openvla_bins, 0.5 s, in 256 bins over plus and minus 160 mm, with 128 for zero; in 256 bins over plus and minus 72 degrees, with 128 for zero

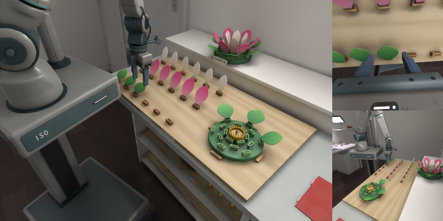R -105 -128 893, -2 80 60, 64 47 -61, 65. Base. Camera 549, -2 -77 -63

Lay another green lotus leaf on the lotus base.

128 135 135 128 128 128 151 128 128 128
